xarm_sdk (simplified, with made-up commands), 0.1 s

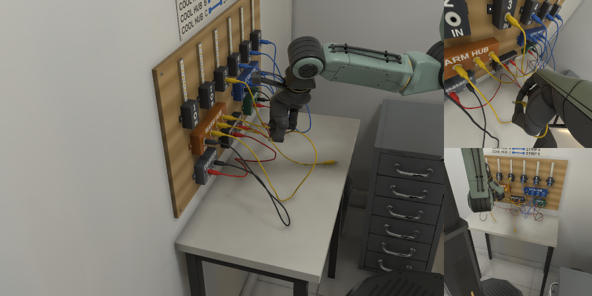R 391 265 170, -2 28 -96, 66 -72 -22, 0, tips 20 46 128, 25 69 131, 8 54 75, -14 52 68. Base. Camera -223 1052 780, 61 -59 -53, -72 -69 -6
arm.set_servo_cartesian([391.1, 265.0, 170.3, -166.8, -9.7, 40.1])
arm.set_gripper_position(0)
arm.move_thumb(20.4, 45.6, 127.5)
arm.move_index(25.1, 69.4, 131.1)
arm.move_middle(8.3, 53.7, 75.4)
arm.move_ring(-13.6, 52.1, 67.6)
base.move(0.0, 0.0, 0.0)

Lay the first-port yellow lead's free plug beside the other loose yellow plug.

arm.set_servo_cartesian([370.8, 242.3, 123.7, -172.2, -4.9, 51.8])
arm.set_gripper_position(1)
arm.move_thumb(25.0, 63.3, 117.4)
arm.move_index(28.2, 49.8, 118.4)
arm.move_middle(8.2, 53.7, 75.3)
base.move(0.2, 0.0, 0.0)
